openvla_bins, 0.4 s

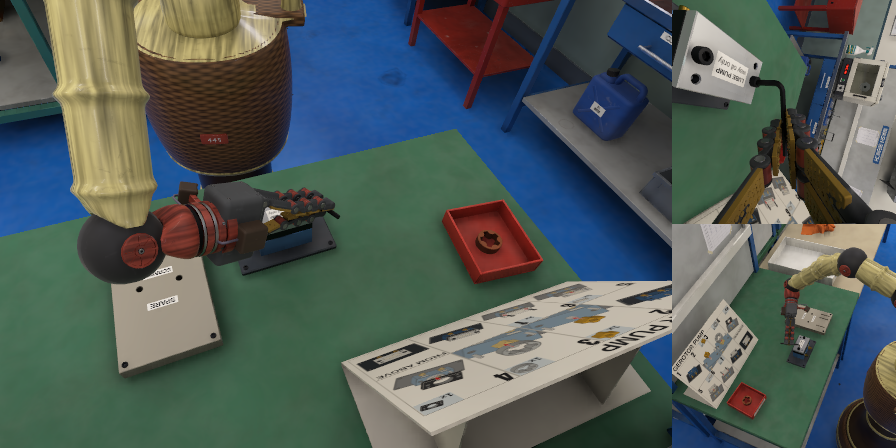R -31 -27 627, 67 -17 72, 26 -86 -45, 5. Base. Camera 619, 5 -60 -80

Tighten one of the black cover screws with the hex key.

123 133 127 133 142 155 0 128 128 128
